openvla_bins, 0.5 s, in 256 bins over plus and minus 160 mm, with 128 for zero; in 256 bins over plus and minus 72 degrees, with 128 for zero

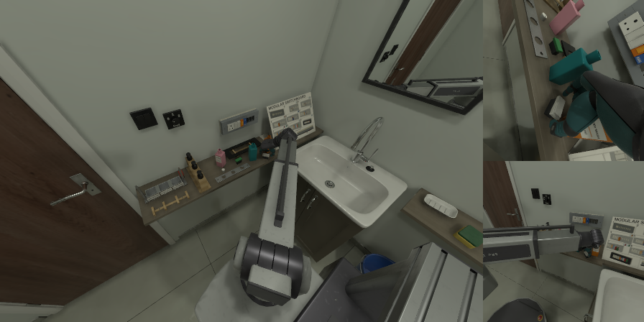R 161 -47 1060, 7 50 86, -96 -21 20, 34, tips 15 11 122, 16 84 123, 6 36 87, -9 32 78, -18 32 70. Base. Camera 770, 0 -69 -72

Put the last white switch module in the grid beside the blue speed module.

129 131 131 128 128 128 78 128 131 128 128 121 128 128 128 128 128 128 128 128 128 128 128 128 128
